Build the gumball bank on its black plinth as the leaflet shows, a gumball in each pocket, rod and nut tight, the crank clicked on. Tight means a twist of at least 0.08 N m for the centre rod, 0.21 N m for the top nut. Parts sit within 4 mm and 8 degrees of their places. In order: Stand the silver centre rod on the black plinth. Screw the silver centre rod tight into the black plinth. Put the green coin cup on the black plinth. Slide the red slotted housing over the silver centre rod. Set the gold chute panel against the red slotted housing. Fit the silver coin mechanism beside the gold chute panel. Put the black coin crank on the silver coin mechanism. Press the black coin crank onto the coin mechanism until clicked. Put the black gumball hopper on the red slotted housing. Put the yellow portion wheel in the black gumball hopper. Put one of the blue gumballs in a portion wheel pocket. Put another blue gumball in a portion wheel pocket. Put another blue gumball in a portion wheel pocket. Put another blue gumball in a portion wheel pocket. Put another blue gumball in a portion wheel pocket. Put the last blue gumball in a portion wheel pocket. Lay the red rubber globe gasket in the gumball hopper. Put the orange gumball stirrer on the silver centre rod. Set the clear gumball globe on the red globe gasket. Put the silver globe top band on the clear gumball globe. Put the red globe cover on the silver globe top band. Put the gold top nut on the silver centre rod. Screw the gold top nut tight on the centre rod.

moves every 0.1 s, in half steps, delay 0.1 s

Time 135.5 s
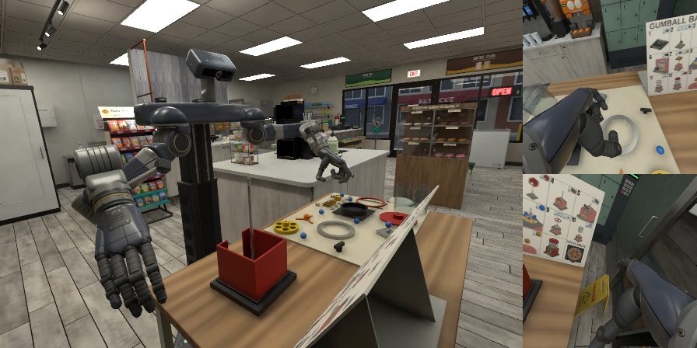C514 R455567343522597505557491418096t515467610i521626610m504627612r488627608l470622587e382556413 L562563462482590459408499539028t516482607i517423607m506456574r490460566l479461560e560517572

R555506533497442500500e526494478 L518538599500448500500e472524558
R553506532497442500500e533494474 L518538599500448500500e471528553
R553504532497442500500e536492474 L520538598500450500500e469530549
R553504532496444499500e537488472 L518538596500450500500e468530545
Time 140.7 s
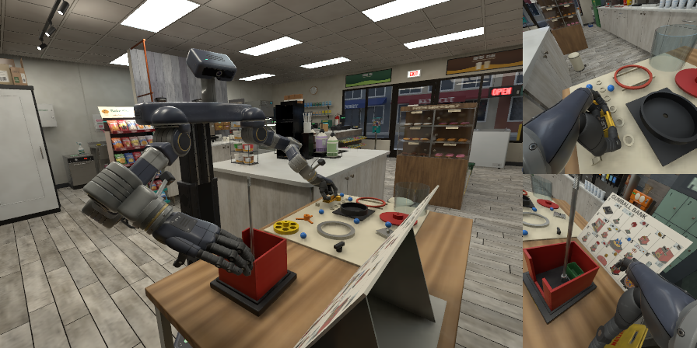C514 R471575360522595521595484473096t515467610i521626610m504627612r488627608l470622587e390561412 L578593515530589465424500435017t517475607i517432608m506455563r490459557l478459552e543540592

R457534525514526486500 L456474443513538504500t500496498i501507497r500498499e540476458
R459536523513524485500 L446478430518546505500t500495498i501508497e549480447
R460536525512524486500 L440480424521550505500t500494497i501509496e553480434
R461532523510522487500 L438480421520552503500t500493497i501510496e552474422
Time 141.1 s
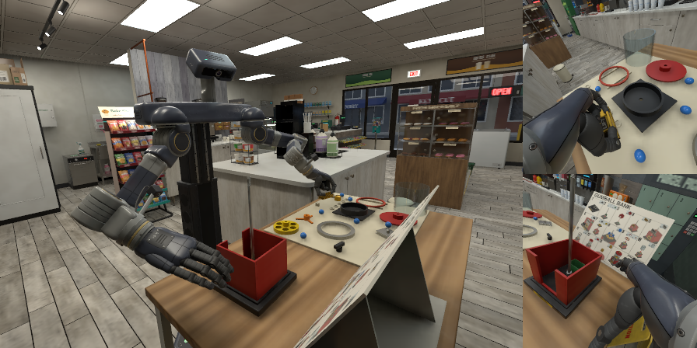C514 R462583365538589525585477453096t515467610i521626610m504627612r488627608l470622587e386573427 L568587502517593469408504461017t517475607i517432608m506455562r490457556l478458551e554535581

R469526519509518489500 L435480421520552500500t501492496i502511495e548478412
R481514512504510493500 L436480423520552498500e541478405
L436480423520552498500e533476399
L436480423520552495500e526476397
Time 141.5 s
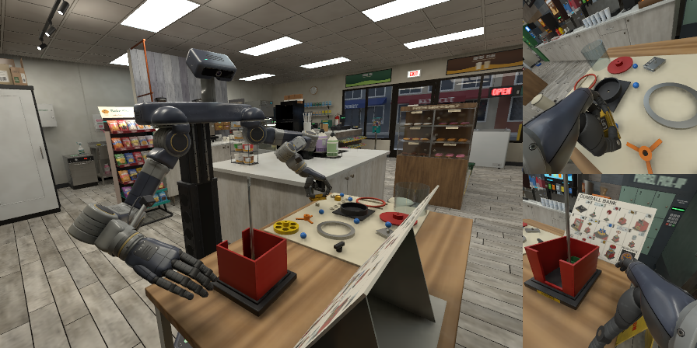C514 R457587368547585524578474443096t515467610i521626610m504627612r488627608l470622587e386578436 L554583485507598480400507501017t518475606i517433608m506455562r490457556l478458551e563529559

L435480421519552493500e516474393
L435480421517552492500e507472395
L433480423514552489500e499470398
L433482425514552486500e490474401
